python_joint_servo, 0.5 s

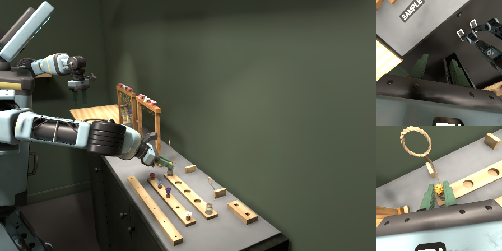R joints 96 41 -111 107 18 -73 -73, 579 -242 73, 80 -21 -55, -27 -96 -1, 20. L joints 135 75 -110 122 -75 97 -3, 347 362 235, -1 -1 -100, -76 -65 2, 51. Torso joints 502. Base. Camera 107 -1226 602, 47 83 -31, 87 -49 1
right.servo_j([1.680, 0.719, -1.944, 1.872, 0.322, -1.275, -1.276])
right.gripper.move(0.020)
left.servo_j([2.358, 1.301, -1.912, 2.124, -1.302, 1.686, -0.055])
left.gripper.move(0.051)
torso.move(0.502)
base.move(0.000, 0.000, 0.000)

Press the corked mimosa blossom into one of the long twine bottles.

right.servo_j([1.748, 0.712, -1.929, 1.929, 0.404, -1.312, -1.311])
right.gripper.move(0.000)
left.servo_j([2.358, 1.300, -1.912, 2.122, -1.302, 1.686, -0.056])
